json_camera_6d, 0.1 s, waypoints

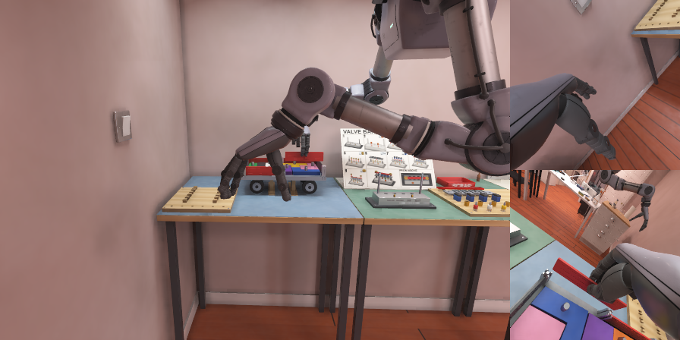R 209 -71 1269, 2 99 15, -3 15 -99, 0, tips 15 39 124, 21 54 125, 5 54 125, -12 43 55, -28 41 51. L 5 47 603, -1 99 15, 96 5 -29, 96, tips 15 12 123, 26 -105 124, 5 -106 125, -16 -106 122, -40 -102 103. Base. Camera 415, 0 -97 -24
{"right": {"position": [0.209, -0.071, 1.269], "rotation": [0.999, -0.014, -0.029, -0.027, 0.155, -0.988], "gripper": 0.000, "thumb": [0.015, 0.039, 0.124], "index": [0.021, 0.054, 0.125], "middle": [0.005, 0.054, 0.125], "ring": [-0.012, 0.043, 0.055], "little": [-0.028, 0.041, 0.051]}, "left": {"position": [0.005, 0.047, 0.603], "rotation": [0.293, -0.145, 0.945, 0.956, 0.051, -0.288], "gripper": 0.096, "thumb": [0.015, 0.012, 0.123], "index": [0.026, -0.105, 0.124], "middle": [0.005, -0.106, 0.125], "ring": [-0.016, -0.106, 0.122], "little": [-0.040, -0.102, 0.103]}, "base": [0.000, 0.000, 0.000]}

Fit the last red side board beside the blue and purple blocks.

{"right": {"position": [0.209, -0.066, 1.271], "rotation": [0.999, -0.010, -0.036, -0.035, 0.149, -0.988], "gripper": 0.000, "thumb": [0.016, 0.050, 0.120], "index": [0.021, 0.048, 0.123], "middle": [0.005, 0.049, 0.123], "ring": [-0.012, 0.042, 0.056], "little": [-0.028, 0.041, 0.051]}, "left": {"position": [0.004, 0.047, 0.604], "rotation": [0.292, -0.146, 0.945, 0.956, 0.051, -0.288], "gripper": 0.096, "thumb": [0.015, 0.012, 0.123], "index": [0.026, -0.105, 0.124], "middle": [0.005, -0.106, 0.125], "ring": [-0.016, -0.106, 0.122], "little": [-0.040, -0.102, 0.103]}, "base": [0.000, 0.000, 0.000]}
